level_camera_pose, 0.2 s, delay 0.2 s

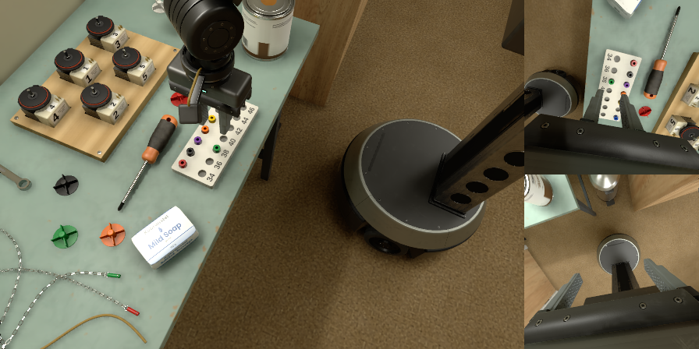R 374 297 733, 0 100 0, 44 0 90, 110. L -51 497 346, -1 100 0, -91 -1 42, 30. Camera 603, 5 89 45, 100 -6 0
R594574433500600500544500590110 L487624336499600500409499542030

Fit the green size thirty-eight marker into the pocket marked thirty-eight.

L487622336500600500409500542030
